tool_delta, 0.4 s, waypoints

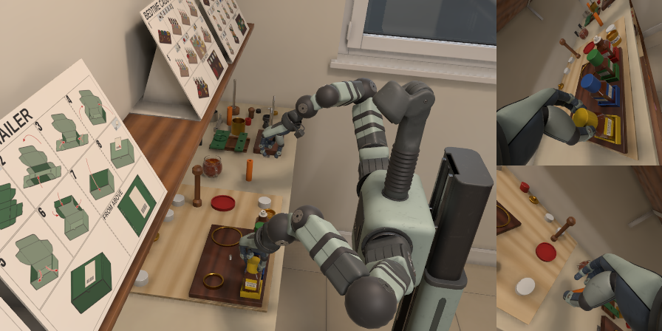R 117 795 1438, 0 100 -1, -96 0 26, 15, tips 13 20 104, 13 58 105, 5 37 62, -8 34 55. L 64 859 985, 0 100 1, 62 1 -78, 27, tips 13 -19 104, 20 -58 106, 5 -59 105, -9 -36 47. Base. Camera 977, 3 51 86, 100 -6 0

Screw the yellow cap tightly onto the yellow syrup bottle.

R499500501500500500501t500500500i500500500m500500500r500500500 L499501502500500590485t501484496i499508498m500507497r500500501 B500500500
